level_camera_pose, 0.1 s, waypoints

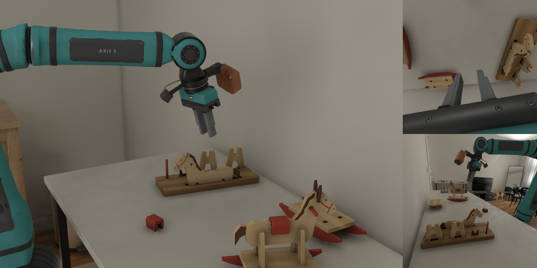R 17 388 1247, 24 97 11, -58 5 81, 28. Camera 1410, 0 30 95, 100 0 0
R504597562524597511442505581028

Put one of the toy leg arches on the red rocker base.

R499602579533593515449504586028
